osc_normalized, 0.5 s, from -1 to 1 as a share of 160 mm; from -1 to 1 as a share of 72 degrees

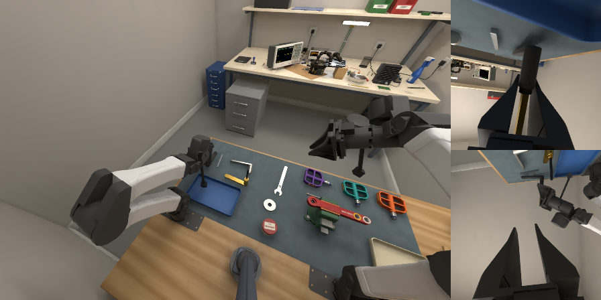R 355 -97 260, 9 85 -51, -99 4 -12, 26. L 329 308 58, 82 20 -53, -24 97 0, 19. Camera -87 32 643, 62 27 -73, 40 -92 0

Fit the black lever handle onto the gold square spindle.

[0.000, 0.000, 0.000, 0.000, 0.000, 0.000, 0.30, -0.031, -0.012, -0.083, 0.006, -0.047, 0.011, 0.79]
